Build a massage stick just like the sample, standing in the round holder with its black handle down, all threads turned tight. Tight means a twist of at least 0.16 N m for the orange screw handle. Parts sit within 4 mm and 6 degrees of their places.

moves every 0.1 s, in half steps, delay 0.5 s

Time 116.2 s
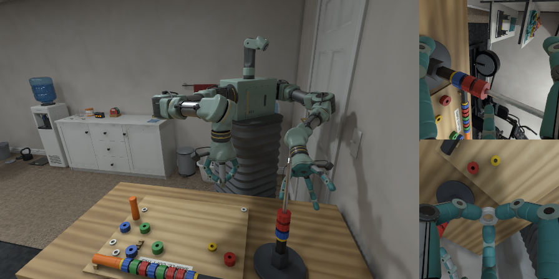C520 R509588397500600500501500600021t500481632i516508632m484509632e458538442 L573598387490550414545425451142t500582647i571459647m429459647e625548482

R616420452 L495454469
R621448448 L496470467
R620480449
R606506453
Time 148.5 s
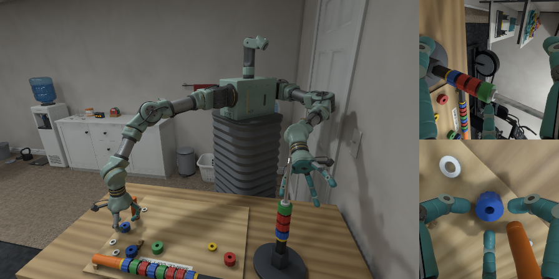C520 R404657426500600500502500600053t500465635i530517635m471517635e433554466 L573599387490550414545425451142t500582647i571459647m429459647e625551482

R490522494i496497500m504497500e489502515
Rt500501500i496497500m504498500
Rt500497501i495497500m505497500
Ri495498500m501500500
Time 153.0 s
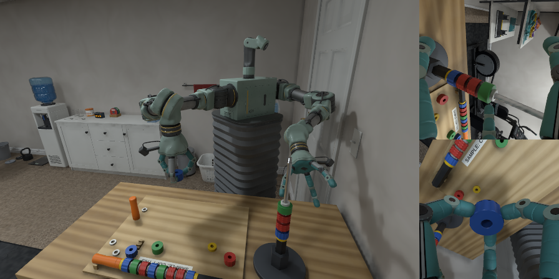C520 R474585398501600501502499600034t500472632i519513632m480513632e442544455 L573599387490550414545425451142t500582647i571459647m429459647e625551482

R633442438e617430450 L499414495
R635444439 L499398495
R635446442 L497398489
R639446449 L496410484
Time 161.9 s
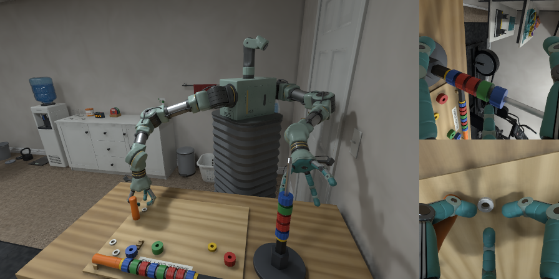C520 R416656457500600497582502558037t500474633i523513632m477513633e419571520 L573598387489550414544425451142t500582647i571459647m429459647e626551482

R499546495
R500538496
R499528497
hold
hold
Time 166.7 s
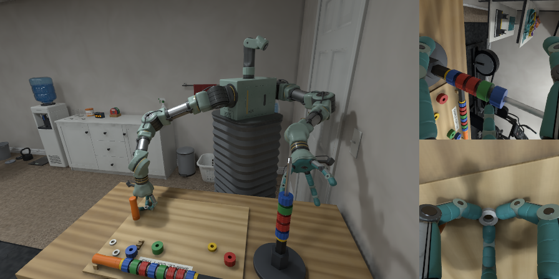C520 R417665460499600501582500558022t500481633i516509633m484509633e421575518 L573598387489550414544425451142t500582647i571459647m429459647e626551482

R555400520501498498500e487440562
R581396512501494498500
R598398490501488498500
R607404467500482500500
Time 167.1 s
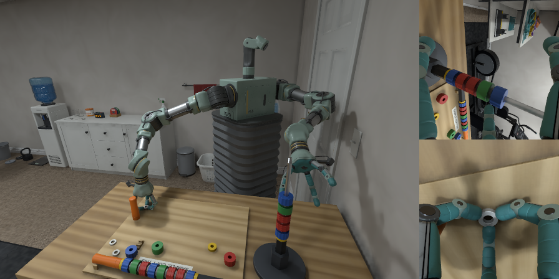C520 R417664460499600500582500558021t500481632i516509632m484509632e420574518 L573598387489550414544425451142t500582647i571459647m429459647e626551482

R609408448500478500500
R607412435501476498500e495462441
R606414430501476498500e500466424
R605414427501476498500e505474415
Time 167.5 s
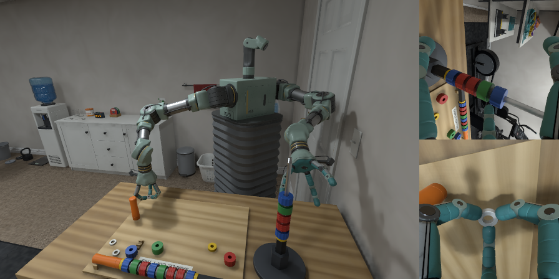C520 R426647463500600500581500559021t500481632i516509632m484509632e418564524 L573598387489550414544425451142t500582647i571459647m429459647e626551482

R606414425503476499500e510472407
R604414424502474501500e517474399
R604414421500474500500
R604416421500474500500
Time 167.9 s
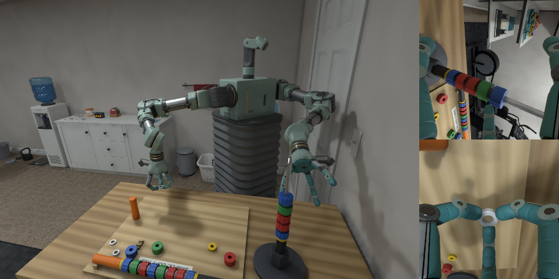C520 R443632455499600500574501568021t500481632i516509632m484509632e417557513 L573598387489550414544425451142t500582647i571459647m429459647e626551482

R604416421501474498500
R604414421501476498500
R604414421501476498500
R606414421500476500500t500502499i496497498
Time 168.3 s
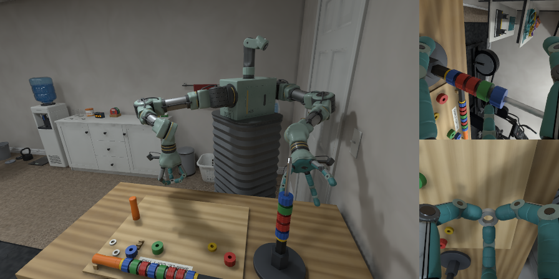C520 R459618444499600500564500577021t500481632i516509632m484509632e419553495 L573598387489550414544425451142t500582647i571459647m429459647e626551482

R606414421500474500500
R606414421500474500500
R604414421501474498500
R604414421501474498500
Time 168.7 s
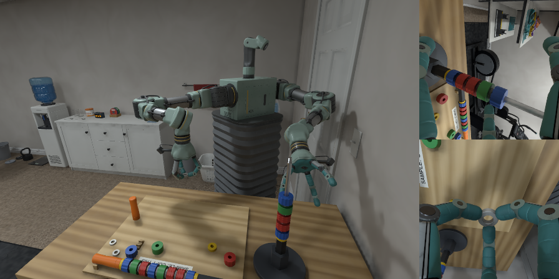C520 R475605432499600500553500585021t500481632i516509632m484509632e427547476 L573598387489550414544425451142t500582647i571459647m429459647e626551482

R604414421500474500500e598436416 L499490495
R605412422500476500500 L499464495
R605412422500476500500 L499432495
R606412421500476500500 L499406495e524418507
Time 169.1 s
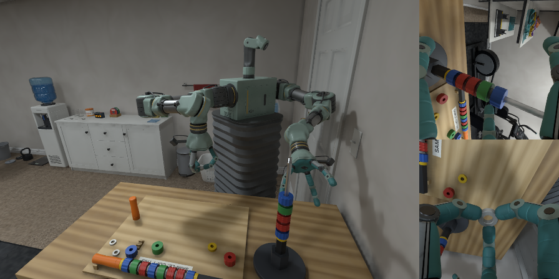C520 R491591421499600500541500591021t500481632i516508632m484509632e439541459 L573598387489550414544425451142t500582647i571459647m429459647e626551482

R606416421500474500500 L499398490e520410509
R609422420498474499500 L497408485
R613432417498476499500 L495428476
R620444417498476499500 L493448468
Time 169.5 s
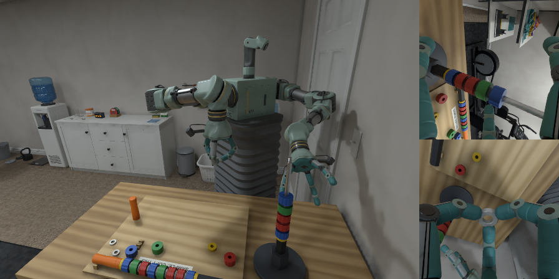C520 R506579410499600501530499595021t500481632i516508632m484509632e450535448 L573597387489550414544425451142t500582647i571459647m429459647e626550482

R621464420500480500500 L494466466
R616486424500482500500
R601510434500488500500
R581526445498492499500
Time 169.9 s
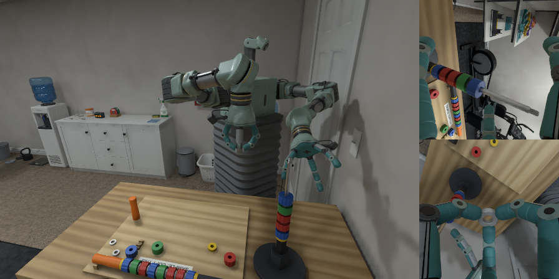C520 R522565399499600501517499599021t500481632i516508632m484509632e469524439 L573582386489550414544425451142t500582647i571459647m429459647e626538482

R555530460
R528522475
R511512485i496497497m504497498
hold
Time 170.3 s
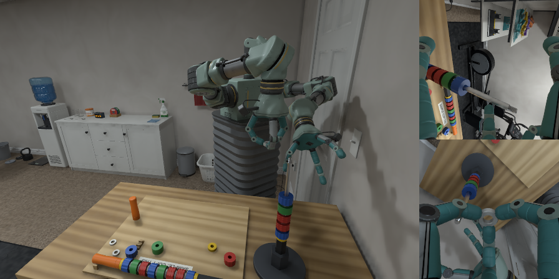C520 R543558386499600501504499600021t500481632i516508632m484509632e499517433 L572575382489550414544425451142t500582647i571459647m429459647e622534482

hold
hold
R502510492 L504504493
R503518490 L507504492
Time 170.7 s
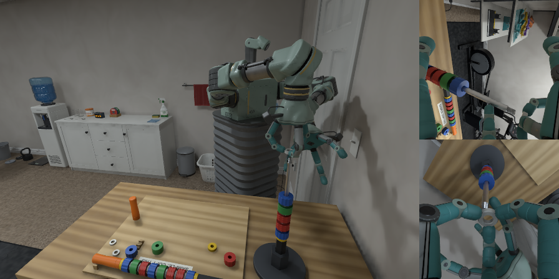C520 R552562381499600501502499600021t500481632i516508632m484509632e508519432 L573575382489550414544425451142t500582647i571459647m429459647e622534482

R502526489
R501530491 L502504492
R500534493
R499540495t500502499i497499498m503498498
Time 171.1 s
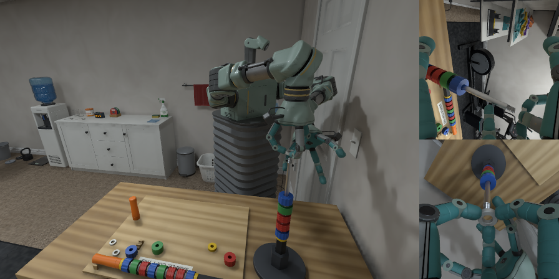C520 R552562381500600500502500600021t500481632i516508632m484508632e508519431 L572574383489550414544425451142t500582647i571459647m429459647e623534482

R498542496t500501500i499500500m501499500
R498540496t500499500i501500500m499500500
R499530495t500498500i502501500m498501500
R500522493t500496500i503501500m497502500
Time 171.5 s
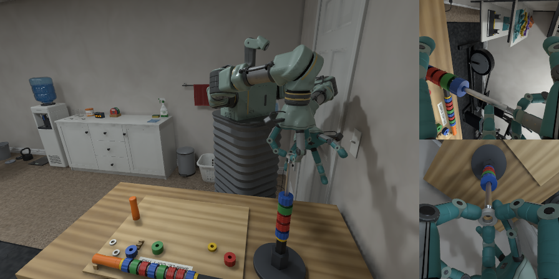C520 R552565380500600500502500600021t500481632i516508632m484508632e508521431 L573574382489550414544425451142t500582647i571459647m429459647e623534482

R501514494t500496500i504502500m496502500
R501508494t500495500i506504500m495504500
Rt500496500m496503500
Ri503503500
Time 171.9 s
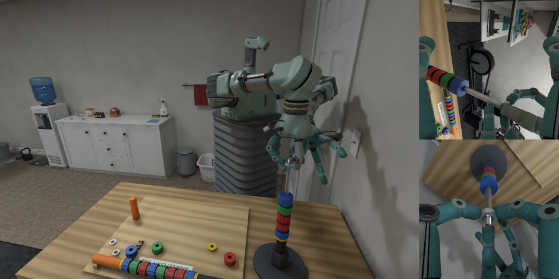C520 R552571380500600500502500600023t500479632i517508632m483509632e506525430 L573574383489550414544425451142t500582647i571459647m429459647e623534482

Rm498501500
hold
R499496495 L497508494
R500476496 L497526494
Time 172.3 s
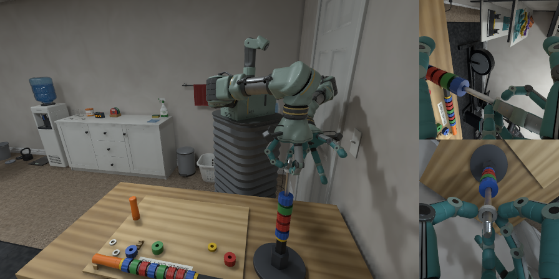C520 R552573380500600500502500600032t500475632i521511632m479511632e505526430 L573574382489550414544425451142t500582647i571459647m429459647e623534482

R501450494 L497548494
R501414494 L500572493
R491396492t500495501i504503501m496503501 L501582494
R455408497t500493503i506504503m494504503 L501578494
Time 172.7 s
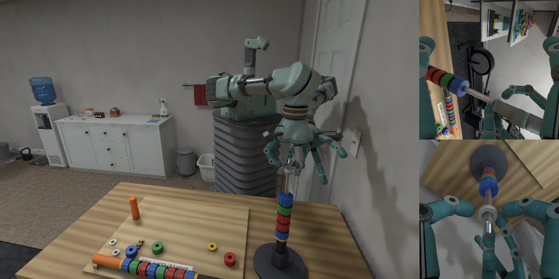C520 R552573380500600500502500600039t500472632i524513632m476513632e505526430 L573574382489550414544425451142t500582647i571459647m429459647e623534482

R416442502 L499564497
R381486505 L498544503
R367524506 L496528511
R377564505 L499516518
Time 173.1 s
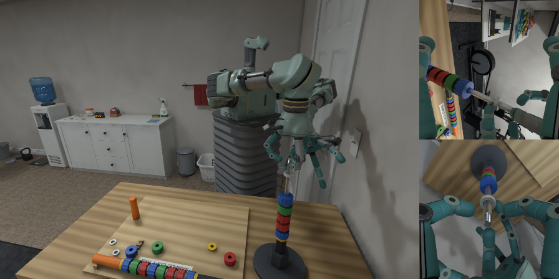C520 R552567380500600500502500600039t500472632i524513632m476513632e507522431 L572580382489550414544425451142t500582647i571459647m429459647e623537482

R403596504 L501508522
R436622502
R462636498
R477646496
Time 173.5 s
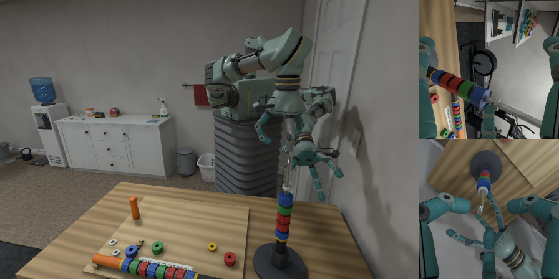C520 R540556381500600500502500600052t500466635i529517635m470517635e495515434 L573590383489550414544425451142t500582647i571459647m429459647e623545481

R481650493e457584498
R480650495
R479650497
R480648498
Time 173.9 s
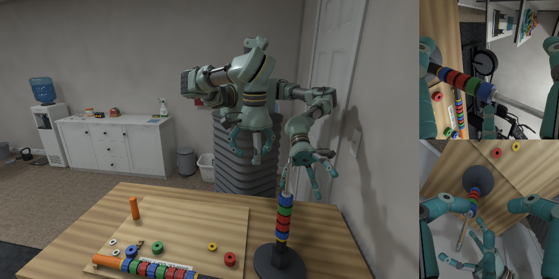C520 R524569383500600500502500600053t500465635i529517635m470517635e481525434 L573591387489550414544425451142t500582647i571459647m429459647e627546482

R480650498
R483648497
R481650496
R479650497
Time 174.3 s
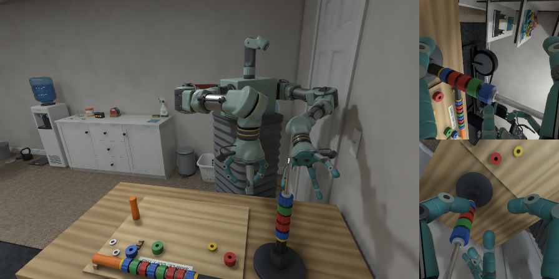C520 R522589382499600500502500600053t500465635i529517635m470517635e477535433 L574592387489550414544425451142t500582647i571459647m429459647e627546482

R477650496 L501504494
R471648497
R469640498
R466620499
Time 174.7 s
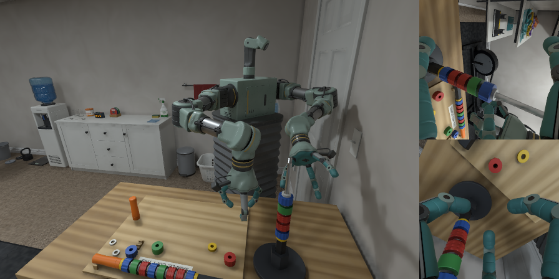C520 R519615383500600500502500600053t500465635i529517635m470517635e474551434 L573591387489550414544425451142t500582647i571459647m429459647e627546482

R469594498
R479560497
hold
hold
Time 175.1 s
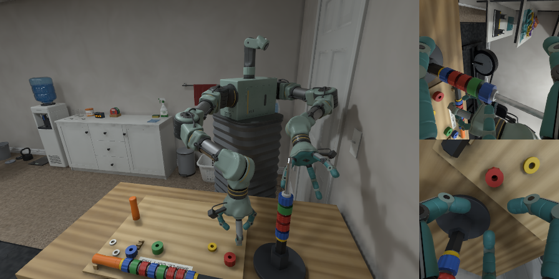C520 R516634383500600500502500600053t500465635i529517635m470517635e475559435 L573592387489550414544425451142t500582647i571459647m429459647e627546482

R499506495
hold
hold
hold
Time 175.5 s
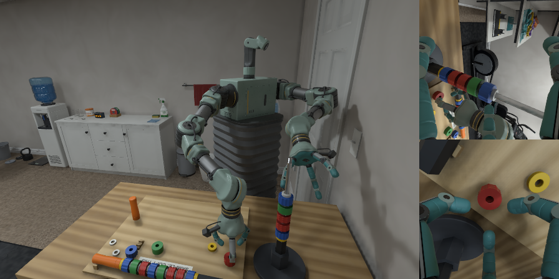C520 R511651384500600500502500600053t500465635i529517635m470517635e476568436 L573591387489550414544425451142t500582647i571459647m429459647e627546482

hold
R498504492
L499506495
hold
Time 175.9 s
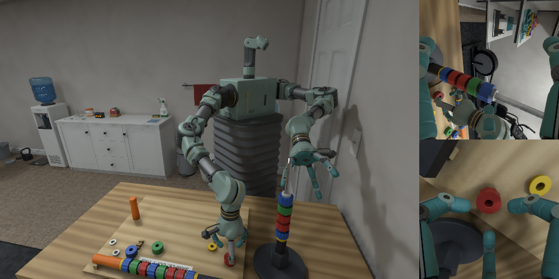C520 R511652384500600500502500600053t500465635i529517635m470517635e476568436 L573591387489550414544425451142t500582647i571459647m429459647e627546482

L499506495
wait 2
R500530496
R500554496
R500570496
